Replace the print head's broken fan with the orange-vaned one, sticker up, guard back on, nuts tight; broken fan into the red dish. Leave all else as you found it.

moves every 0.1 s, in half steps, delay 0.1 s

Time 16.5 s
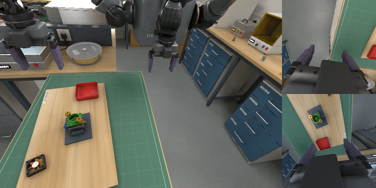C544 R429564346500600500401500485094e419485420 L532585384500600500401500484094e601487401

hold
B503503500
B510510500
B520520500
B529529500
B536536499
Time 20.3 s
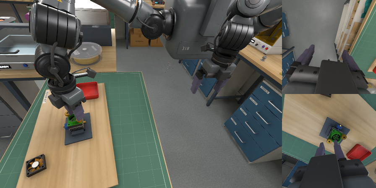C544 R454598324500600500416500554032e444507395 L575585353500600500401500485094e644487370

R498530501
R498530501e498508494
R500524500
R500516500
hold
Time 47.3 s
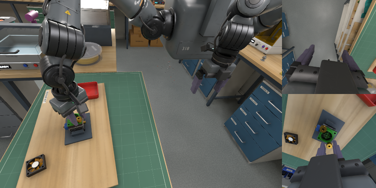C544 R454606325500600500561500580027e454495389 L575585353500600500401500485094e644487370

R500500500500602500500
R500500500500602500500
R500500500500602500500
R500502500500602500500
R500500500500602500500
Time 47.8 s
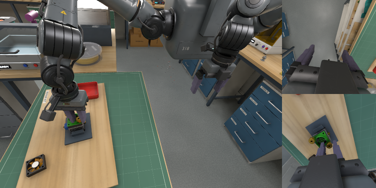C544 R454605325500600500600500494027e447502392 L575585353500600500401500485094e644487370

R500500500500600500500
R500500500501600502500
R500500500501602502500
R500500500500602500500
R500502500500602500500e498502501
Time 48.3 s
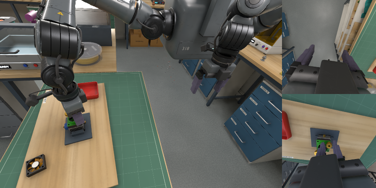C544 R454605324500600500552500414027e443510393 L575585353500600500401500485094e644487370

R500502500500602500500e503494497
R500500500500602500500e503494497
R500500500500600500500e500498500
R500500500500602500500
R500500500500602500500e500500500
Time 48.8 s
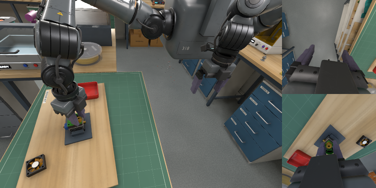C544 R454606325500600500458500409027e443510393 L575585353500600500401500485094e644487370

R500500500500602500500e501496502
R500498500500602500500e501496502
R500500500500594500500e503494500
R500500500500558500500
hold
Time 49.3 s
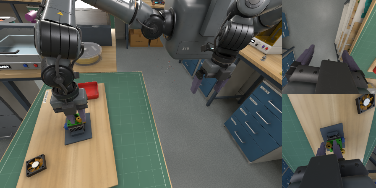C544 R453606325499600500403500477027e443510393 L575585353500600500401500485094e644487370

R500500500
R500500500500500500500
R500500500
hold
R500500500500500500473
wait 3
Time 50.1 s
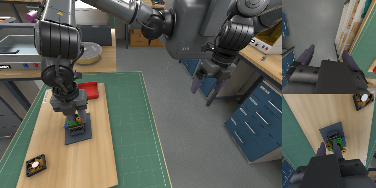C544 R454606325500600500402500481022e443511393 L575585353500600500401500485094e644487370

hold
hold
R500500500500492500500
R500500500500456500500
R500498500500418500500
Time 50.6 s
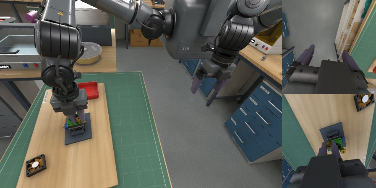C544 R454606325500600500404500474019e443511393 L575585353500600500401500485094e644487370

R500498500500402500500e516468494
R499498498500400500500
R499496498500398500500
R499496498500398500500
R499496498500398500500
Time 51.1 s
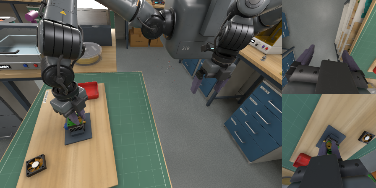C544 R454606325500600500464500407019e446504392 L575585353500600500401500485094e644487370

R499496498500398500500e525466492
R499496498500398500500
R499496498498400501500
R499496498498400501500
R499496498500398500500
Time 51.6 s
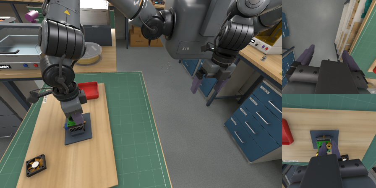C544 R454605325500600500556500417019e452496390 L575585353500600500401500485094e644487370

R499496498500398500500
R499496498498398501500
R499496498498398501500e515486496
R499496498498398501500e506494498
R499496498500398500500e498500501
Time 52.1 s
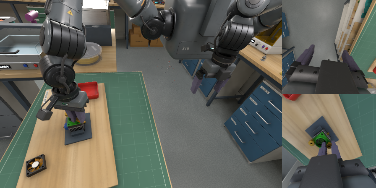C544 R454605325500600500600500501019e458491387 L575585353500600500401500485094e644487370

R499496498500398500500e503498500
R499496498498400501500e501498502
R499496498500400500500e497500503
R499496498500398500500e501498502
R499496498500398500500e501498502
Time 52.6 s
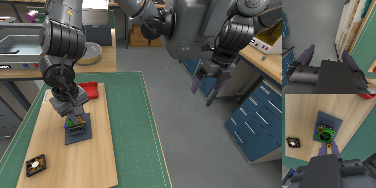C544 R454605325500600500556500583019e458491387 L575585353500600500401500485094e644486370

R499496498500398500500e503496500
R500496500500406500500
R500498500500442500500
R500500500500480500500
hold
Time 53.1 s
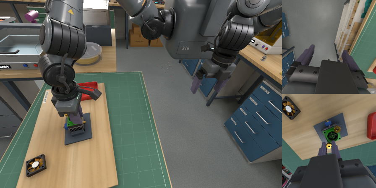C544 R454605324500600500485500599019e460489386 L575585353500600500401500485094e644487370

hold
R500486500500500500500
R503472500500506500500
R517470496500542500500e487504519
R533476493500580500500e470524520
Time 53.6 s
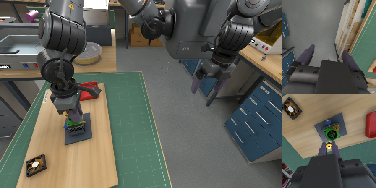C544 R454601324500600500491500600019e461487388 L575585353500600500401500485094e644487370

R545488491500600500500e474528506
R551500489500604500500e481528492
R544520490500606500500e480534483
R532536492500606500500
R522546495499606498500
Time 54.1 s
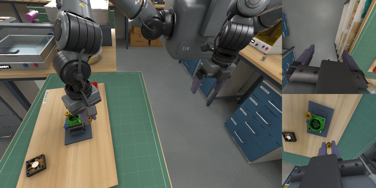C544 R466602322500600500576500565019e454495388 L575585353500600500401500485094e644487370

R513552497499606498500
R507554499500606500500
R504552499500602500500
R502548499500590500500
R502542499500572500500
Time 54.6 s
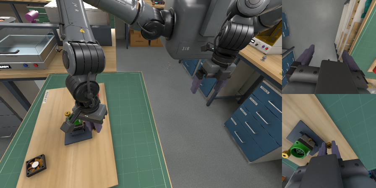C544 R469616321500600500596500472019e447508383 L575585353500600500401500485094e644487370

R500532500500542500500
R500522500
R500512500
hold
hold
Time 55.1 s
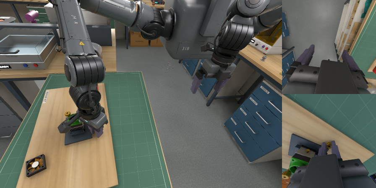C544 R469622321500600500586500448019e446514381 L575585353500600500401500485094e644487370

R500502500500500500513
hold
hold
hold
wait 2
R500490500500506500500
